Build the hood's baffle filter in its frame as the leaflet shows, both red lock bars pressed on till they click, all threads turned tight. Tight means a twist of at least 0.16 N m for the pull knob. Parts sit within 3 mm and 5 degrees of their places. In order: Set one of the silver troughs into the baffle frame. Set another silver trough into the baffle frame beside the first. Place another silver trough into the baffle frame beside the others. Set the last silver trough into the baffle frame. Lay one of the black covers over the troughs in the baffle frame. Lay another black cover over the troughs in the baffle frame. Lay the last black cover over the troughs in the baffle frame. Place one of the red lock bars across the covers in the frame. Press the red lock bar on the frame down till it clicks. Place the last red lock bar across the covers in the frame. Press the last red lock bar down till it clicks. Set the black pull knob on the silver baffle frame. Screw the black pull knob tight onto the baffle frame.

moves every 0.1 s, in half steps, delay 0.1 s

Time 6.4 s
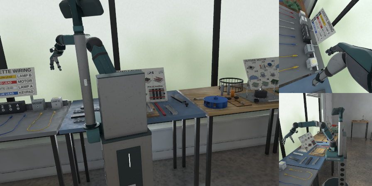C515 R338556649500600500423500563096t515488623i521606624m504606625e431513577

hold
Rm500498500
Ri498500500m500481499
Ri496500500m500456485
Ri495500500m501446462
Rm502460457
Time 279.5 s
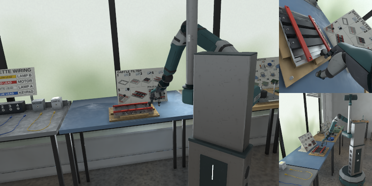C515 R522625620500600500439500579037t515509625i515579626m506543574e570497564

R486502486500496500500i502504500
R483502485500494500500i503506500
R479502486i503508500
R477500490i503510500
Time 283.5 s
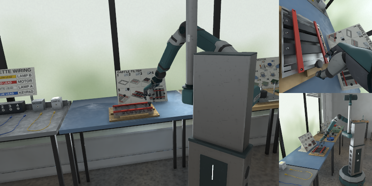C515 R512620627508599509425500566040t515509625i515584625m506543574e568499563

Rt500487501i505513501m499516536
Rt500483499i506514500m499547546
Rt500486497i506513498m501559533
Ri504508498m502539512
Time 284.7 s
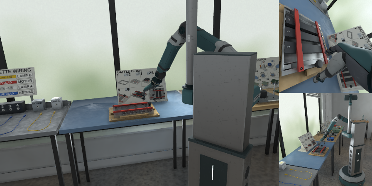C515 R512620627510599513421500562079t515503625i524595626m506597626e567499563

R497508497508488494500t500510500i500490500m500489500
R497508497508486494500t500514500i500489500m500489500
R497506497506488495500t500514500i500489500m500488500
R499506498505492496500t500505500i500489500m500488500
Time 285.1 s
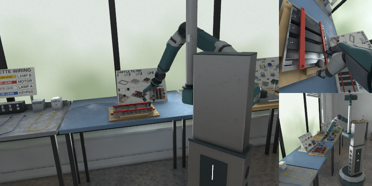C515 R511622627512597519416500555051t515517625i524582626m506583626e566500563

R500506500503494497500t500502500i500495500m500493500
R500506500t500502500i500494500m500494500
R499506498i500498499m500498499
R500506497t501507499i500496499m500496499
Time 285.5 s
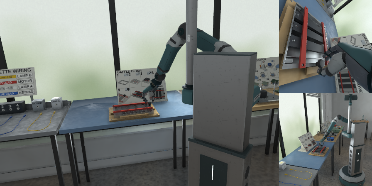C515 R511623627513597520415500552040t515520625i523574625m506574626e566501563

R502506499t500501500i500499500m500498500
R501504502t500504499i500497500m500497500
R501504502t500498500i500500501m501500500
R500504500i500501500
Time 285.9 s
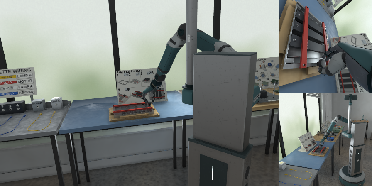C515 R511624627513597520415500552033t515524624i523572625m506572625e566502564

R500506500
R500506500m500501500
hold
hold
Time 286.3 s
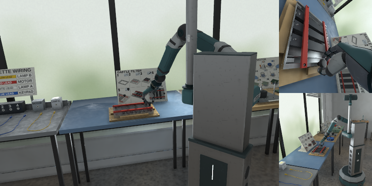C515 R511625627513597520415500552037t515521624i524573625m507573625e565503564

hold
Rt500504500i500496500m500495500
hold
Rt500504500i500496500m500495500
Rt500503500i500496500m500495500
Rt500503500i500496500m500495500
